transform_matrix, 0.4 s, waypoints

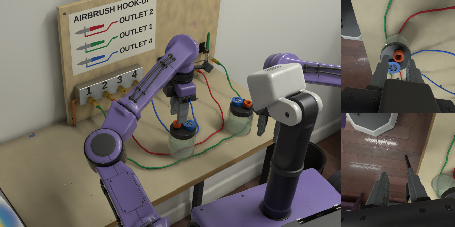R 322 -180 141, 0 -1 -100, 86 51 0, 35. L 489 12 143, 0 -1 -100, 100 -5 0, 35. Base. Camera -520 577 1023, 70 -37 -61, -44 -90 5
right matrix: -0.509 0.861 0.001 0.322 0.861 0.509 -0.008 -0.180 -0.008 -0.004 -1.000 0.141; gripper: 0.035
left matrix: 0.052 0.999 -0.003 0.489 0.999 -0.052 -0.005 0.012 -0.005 -0.003 -1.000 0.143; gripper: 0.035
base: 0.000 0.000 0.000

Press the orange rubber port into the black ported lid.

right matrix: -0.501 0.865 -0.002 0.321 0.865 0.501 -0.005 -0.180 -0.003 -0.004 -1.000 0.141
left matrix: 0.060 0.998 -0.007 0.488 0.998 -0.060 -0.005 -0.007 -0.005 -0.006 -1.000 0.218; gripper: 0.080
